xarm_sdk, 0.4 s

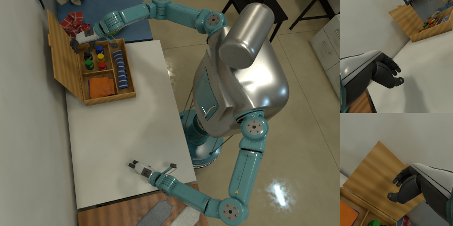R 650 -320 294, 31 0 -95, 95 -1 31, 32, tips 15 23 124, 21 70 126, 4 70 125. L 493 221 83, 18 -33 -93, -77 53 -34, 17, tips 15 -31 124, 21 -62 125, 4 -62 125. Base. Camera 531 404 1275, -20 -33 -92, -96 23 12
right.set_servo_cartesian([649.6, -319.6, 294.1, 161.8, -0.1, 89.2])
right.set_gripper_position(282)
right.move_thumb(15.1, 23.4, 124.0)
right.move_index(21.1, 70.3, 125.6)
right.move_middle(3.9, 70.2, 125.1)
left.set_servo_cartesian([493.2, 220.9, 82.7, -159.9, -9.3, -128.0])
left.set_gripper_position(146)
left.move_thumb(14.6, -30.9, 124.2)
left.move_index(21.1, -62.4, 125.3)
left.move_middle(4.0, -62.4, 124.8)
base.move(0.0, 0.0, 0.0)

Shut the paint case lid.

right.set_servo_cartesian([680.8, -338.0, 357.7, 153.2, 0.0, 90.1])
right.set_gripper_position(283)
right.move_thumb(15.0, 23.6, 124.0)
right.move_index(21.2, 70.6, 125.8)
right.move_middle(3.8, 70.6, 125.0)
left.set_servo_cartesian([493.1, 220.8, 83.0, -159.9, -9.3, -128.0])
left.set_gripper_position(145)
left.move_thumb(14.5, -31.0, 124.2)
left.move_index(21.2, -63.1, 124.9)
left.move_middle(3.9, -62.8, 124.8)
base.move(0.0, 0.1, 0.0)
